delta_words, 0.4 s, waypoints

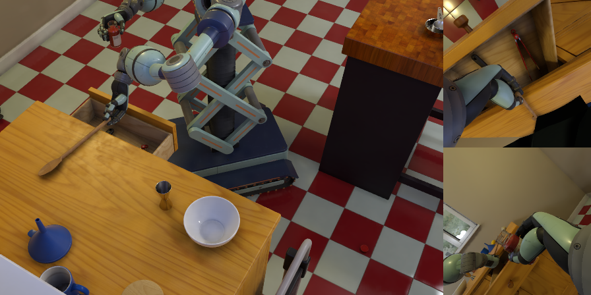R -402 1152 1521, 27 1 -96, -96 -5 -27, 36, tips 15 21 124, 21 72 125, 4 72 125, -12 72 121. L -369 1183 1103, -43 0 -90, 0 -100 0, 0, tips 16 -40 123, 24 -58 126, 5 -46 122, -10 -43 56. Camera 2081, 0 77 64, 100 0 0

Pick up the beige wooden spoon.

R up 1 close 15t501523494i500489497m500493499r500496499 L left 12 away 7 cw 1t503488496i497514495m500501499r500500500
